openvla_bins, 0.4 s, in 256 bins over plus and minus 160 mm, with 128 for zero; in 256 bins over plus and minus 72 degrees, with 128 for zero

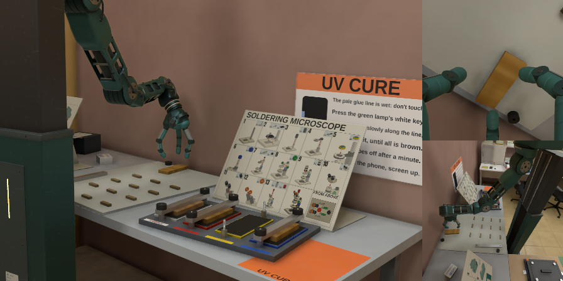R -126 45 1893, -2 98 18, -81 -12 57, 76, tips 0 -46 152, 40 23 152, -40 23 152. Base. Camera 467, 2 -98 -18

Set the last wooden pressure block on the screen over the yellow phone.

115 131 152 128 128 128 133 128 128 128 128 128 128 128 128 128 128 128 128
